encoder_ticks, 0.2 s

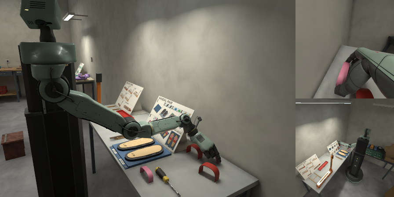R joints -85 48 46 -40 -70 107, 269 788 33, 4 50 -87, 99 -10 -1, 63, tips 20 2 149, 19 116 151, 8 53 89, -13 48 79. Torso joints 563. Base. Camera 952 -52 644, -84 48 -26, 50 87 1
1077,2597,2572,1595,1246,3265,63,20,2,149,19,116,151,8,53,89,-13,48,79,563,0,0,2048

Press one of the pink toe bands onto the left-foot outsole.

1077,2597,2571,1595,1246,3266,44,21,35,147,22,81,152,8,52,85,-13,48,75,563,0,0,2048
